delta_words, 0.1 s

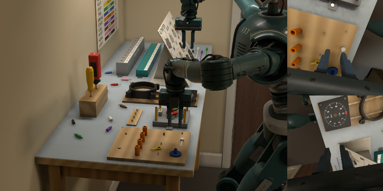R 190 594 2005, 1 100 0, -99 1 17, 24. L 107 738 1534, 1 100 1, 99 0 -17, 26. Base. Camera 809, 0 38 92, 100 1 0

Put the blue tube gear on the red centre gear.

R right 0 tipaway 0 L left 1 down 5 near 52 tipaway 0 B500500500
